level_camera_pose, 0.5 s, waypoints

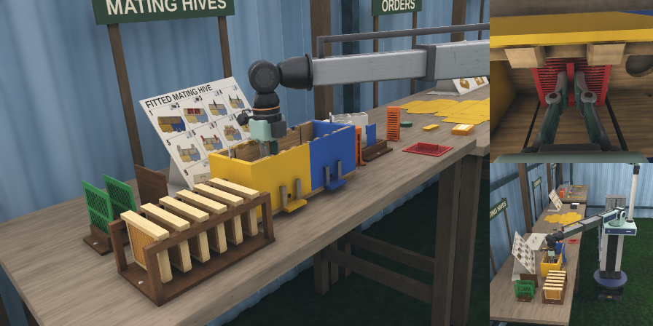R 32 331 928, 0 100 0, 75 0 66, 7. Camera 408, -3 31 95, 100 10 0
R508583482500600500575500566007

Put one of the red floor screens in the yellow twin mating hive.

R508592482500600500574500567000
